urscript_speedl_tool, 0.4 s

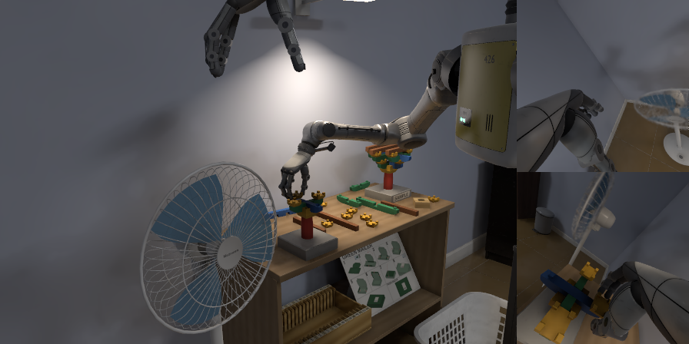R 113 441 1345, 0 100 -1, -82 -1 -57, 45, tips 14 20 134, 25 81 135, 7 81 136, -11 45 67. L 0 -2 625, 0 100 0, 100 0 -2, 104, tips 9 10 133, 25 -112 135, 6 -113 135, -11 -113 131. Base. Camera 629, -1 26 97, 100 5 0

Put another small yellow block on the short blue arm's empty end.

speedl(in_tool([-0.008, -0.009, -0.078, 0.00, 0.00, 0.17]), a=5) # right
rq_move(144) # right
set_thumb([0.000, 0.000, 0.000]) # right
set_index([0.000, 0.000, 0.000]) # right
set_middle([0.000, 0.000, 0.000]) # right
set_ring([0.000, -0.004, 0.005]) # right
speedl(in_tool([0.000, 0.000, 0.000, 0.00, 0.00, 0.00]), a=5) # left
rq_move(0) # left
set_thumb([0.000, 0.000, 0.000]) # left
set_index([0.000, 0.000, 0.000]) # left
set_middle([0.000, 0.000, 0.000]) # left
set_ring([0.000, 0.000, 0.000]) # left
set_base([0.000, 0.000, 0.000])
